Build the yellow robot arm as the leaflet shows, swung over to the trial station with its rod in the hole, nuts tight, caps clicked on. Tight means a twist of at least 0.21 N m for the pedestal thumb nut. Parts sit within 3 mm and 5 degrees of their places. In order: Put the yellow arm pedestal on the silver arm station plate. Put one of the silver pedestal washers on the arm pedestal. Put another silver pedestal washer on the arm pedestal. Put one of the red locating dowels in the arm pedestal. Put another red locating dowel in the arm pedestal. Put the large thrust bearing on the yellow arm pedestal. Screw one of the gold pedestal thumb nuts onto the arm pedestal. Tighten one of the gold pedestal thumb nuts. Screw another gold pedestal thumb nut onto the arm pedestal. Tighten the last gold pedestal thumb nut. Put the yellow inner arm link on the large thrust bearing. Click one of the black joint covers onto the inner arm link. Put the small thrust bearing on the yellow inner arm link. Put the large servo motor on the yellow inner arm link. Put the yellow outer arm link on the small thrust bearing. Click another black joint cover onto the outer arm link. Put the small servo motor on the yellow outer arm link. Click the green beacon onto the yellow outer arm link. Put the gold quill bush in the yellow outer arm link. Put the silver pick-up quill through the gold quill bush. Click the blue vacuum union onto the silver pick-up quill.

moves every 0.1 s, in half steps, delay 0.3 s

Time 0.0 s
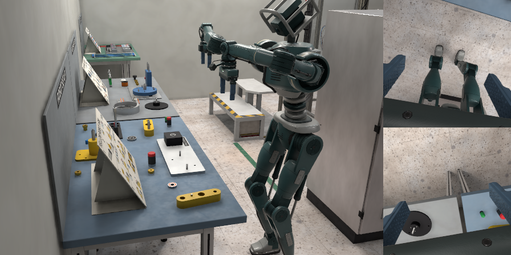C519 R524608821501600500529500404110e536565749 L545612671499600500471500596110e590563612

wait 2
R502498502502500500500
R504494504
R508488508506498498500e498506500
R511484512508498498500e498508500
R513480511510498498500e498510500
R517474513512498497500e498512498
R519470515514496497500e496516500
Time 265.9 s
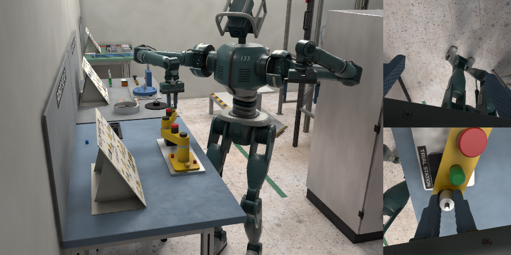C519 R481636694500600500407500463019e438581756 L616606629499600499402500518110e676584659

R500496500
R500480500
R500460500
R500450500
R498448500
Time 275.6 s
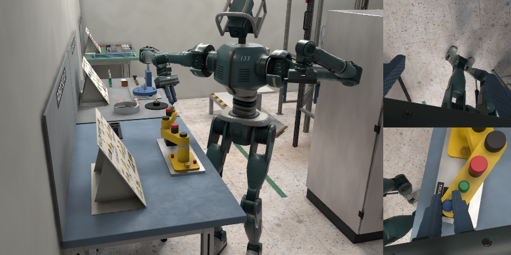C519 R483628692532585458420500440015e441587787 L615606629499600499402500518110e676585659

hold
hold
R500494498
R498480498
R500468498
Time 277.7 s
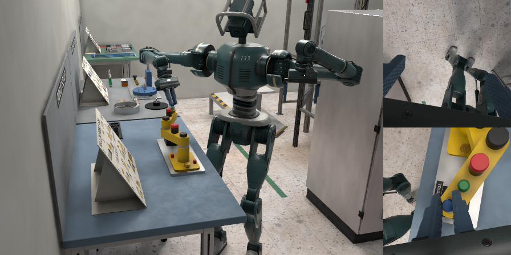C519 R483630692531585458420500440015e441588787 L616606629499600499402499518110e676585659

R500504500
R500486500
R500470498e498486490
R500462500
R500474500
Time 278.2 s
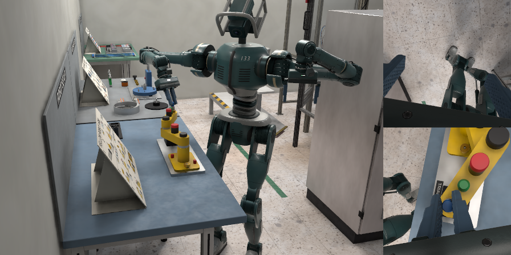C519 R483630693531586459420500440015e441588787 L616606629499600499402499518110e676585659

R500492500
R500498500
hold
hold
R502514500
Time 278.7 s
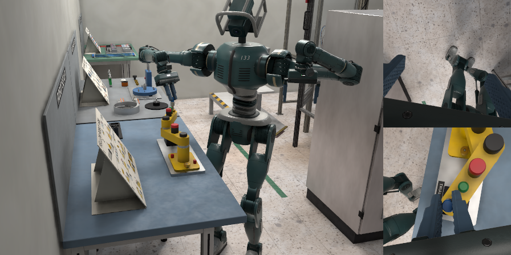C519 R483624692531586460420501440015e440586785 L615606629499600499402500518110e676584660

R502528502
R502530502
R500524502
R500522500
R500520500
R500524500
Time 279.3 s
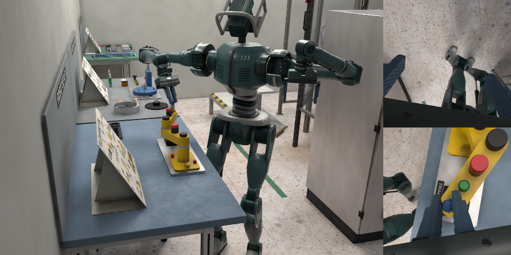C519 R483628692531586460420501440015e440587786 L615606629499600499402500518110e676584660

R498526498
R498526498
hold
hold
R500504498
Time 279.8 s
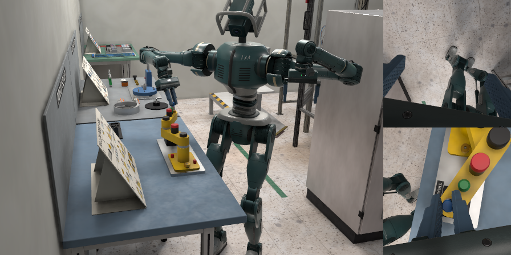C519 R484630693531585458420500440015e441587787 L616606629499600499402499518110e676584660

R500486498
R500470498
R500462500
R502474500
hold
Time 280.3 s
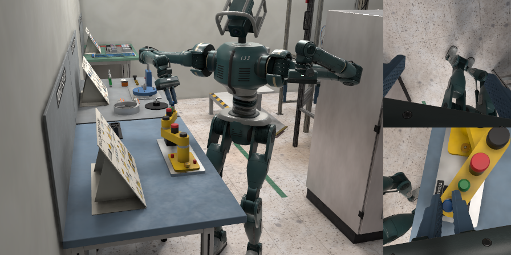C519 R483629692531586460420501440015e440587786 L615606629499600500402500518110e676584660

R500498500
hold
R500502500
R500514500
R500526500
R500530500
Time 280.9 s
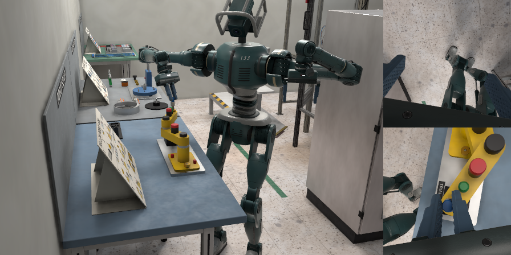C519 R483624692531586460420501440015e440586785 L615606629499600499402500518110e676584660

R500526500498500500500
R500520500
R500518500
R500524500
R498526498
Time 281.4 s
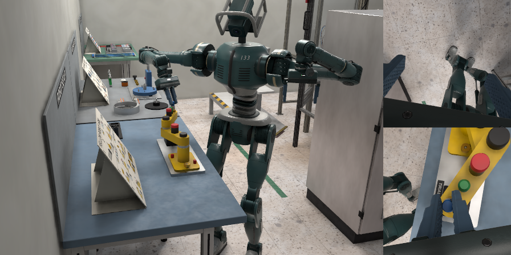C519 R484630692531586459420501440015e440587786 L615606629499600499402500518110e676584660

R498526498
hold
hold
R500506498
R500486498
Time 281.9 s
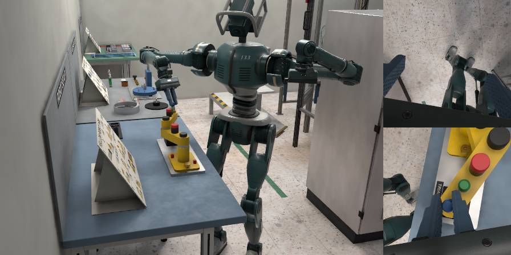C519 R484630693531585458420499440015e441587787 L616606629499600499402499518110e676584660

R500470498
R500462500
R500474500
hold
hold
hold
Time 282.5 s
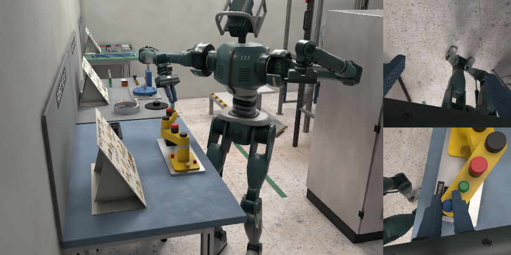C519 R483625692531586459420500440015e440587785 L615606629499600499402500518110e676584660

R502514500
R504528502
R502530502
R502524500
R500520500
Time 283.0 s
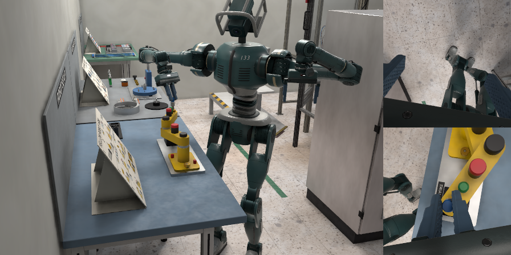C519 R484625692531586459420500440015e440586785 L615606629499600499402500518110e676584660

R500520500
R498524500
R498526498
R500526498
hold
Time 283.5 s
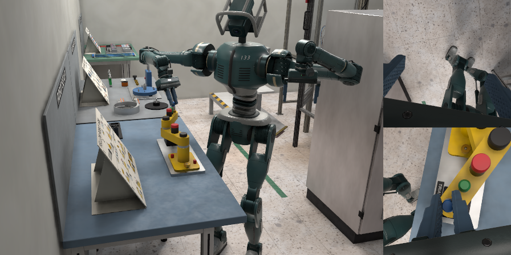C519 R484630692531585458420500440015e441588786 L616606629499600499402499518110e676584660

hold
R500506498
R500486498
R500470498
R500462500
R500474500
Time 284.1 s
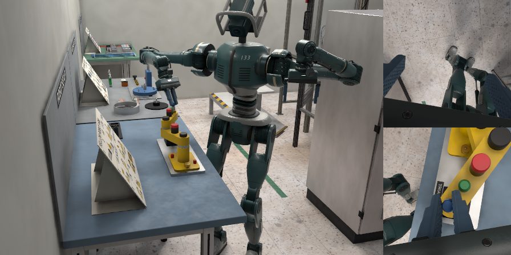C519 R484630692531585458420499440015e441588786 L616606629499600499402499518110e676584660

hold
R500500500
hold
hold
hold
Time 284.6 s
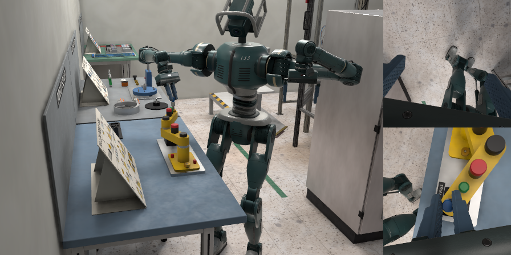C519 R484624692531586459420500440015e440587785 L615606629499600499402499518110e676584660

R502514498
R502528498
R502530500
R500524500
R500520500
R500520500
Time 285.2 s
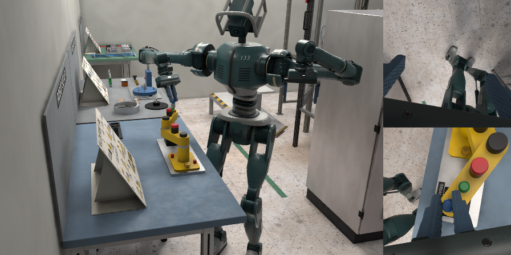C519 R484627692531586459420500440015e440587785 L615606629499600499402500518110e676584660

R500524498
R500528498
hold
hold
hold
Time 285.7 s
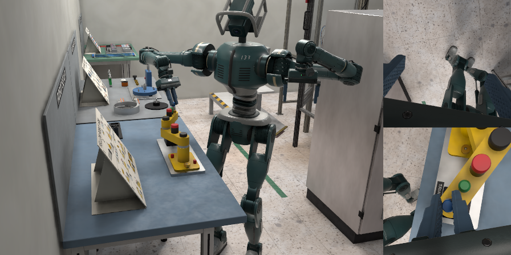C519 R484630692530586458420499440015e440588786 L616606629499600499402499518110e676584660

R500506498
R500486498
R500472498
R500462498
R502474500
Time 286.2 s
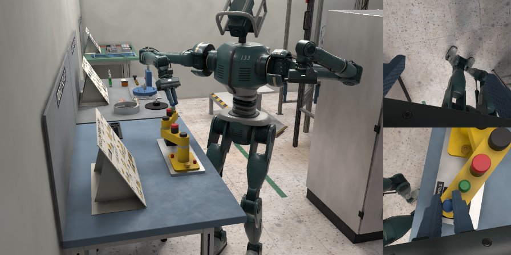C519 R484630692531586459420500440015e440588786 L616606629499600499402499518110e676584660

hold
hold
hold
R500514500
R500526502
R502530502
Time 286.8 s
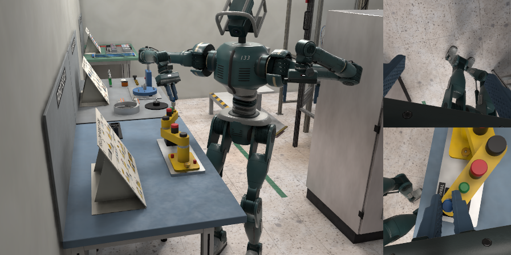C519 R484624692531586459420500440015e440587784 L615606629499600499402500518110e676584660

R500524500
R500520500
R500520500
R500524500
R500528498
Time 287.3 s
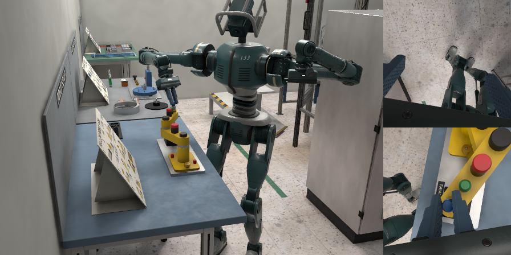C519 R484630692531586459420500440015e440588785 L615606629499600499402500518110e676584660

hold
hold
R500506498
R500486498
R500472498
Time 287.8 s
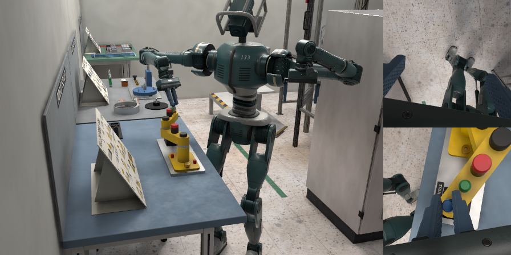C519 R485630692530585458420499440015e440588786 L616606629499600499402499518110e676584660

R502462500
R502474500
R500490500
hold
hold
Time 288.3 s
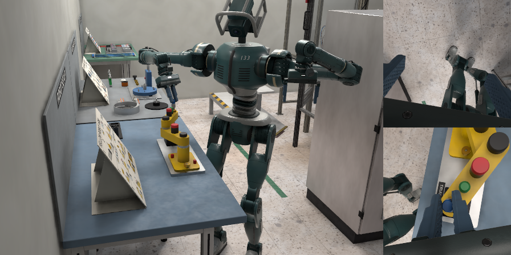C519 R484625692531586459420500440015e440588785 L615606629499600499402500518110e676584660

R500500500
hold
R494506500500500498500
R490510502498500498500
R490514502
R496516502
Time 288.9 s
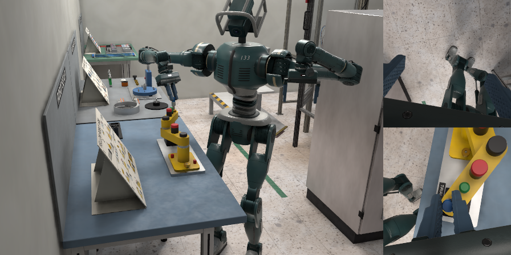C519 R484624692531586459420500440015e440587784 L615606629499600499402500518110e676584660

R498518500
R500518500
hold
hold
R500500500
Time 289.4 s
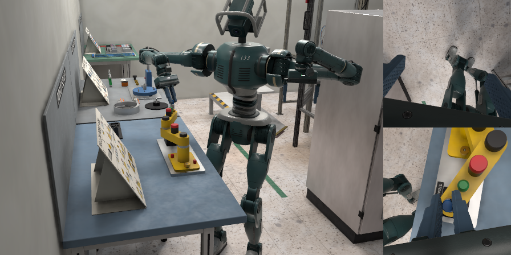C519 R483628692532585458420500440015e441588787 L615606629499600499402500518110e676584660

hold
R500500500500500500535
hold
hold
hold
hold
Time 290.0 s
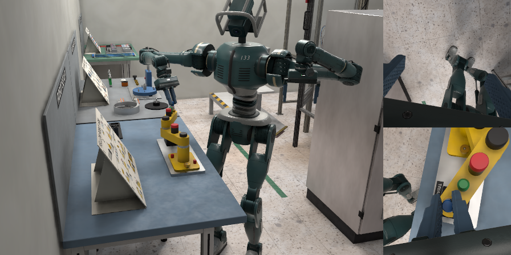C519 R483629692532585458420500440019e441588787 L615606629499600499402500518110e676584660

hold
R500498500
R500482500
R500466500
R500456502e500484500 Le498500500
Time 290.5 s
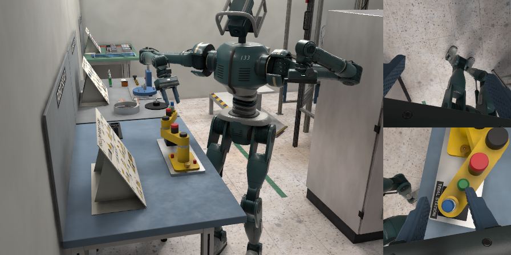C519 R483629692532585458420500440050e441588787 L615606629499600499402500518110e676584660

R500452504
R497452514
R491456530
R484462555
R481466577
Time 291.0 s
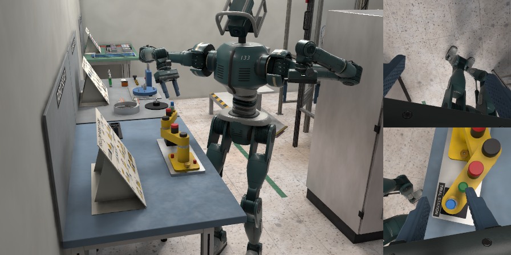C519 R483619693531585458420500440050e441586786 L616606629499600499402500518110e676584660

R482470585
R482472581
R485480561
R490488540
R495494520
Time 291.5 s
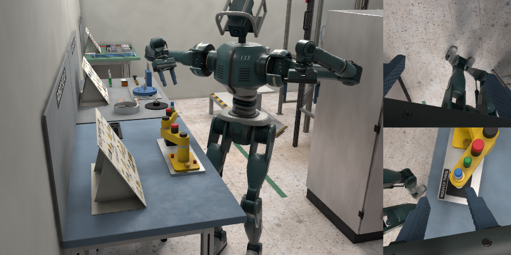C519 R478609710531585458420500441050e447586802 L615606629499600499402499518110e676584660

R498498506500500498500
hold
hold
hold
hold
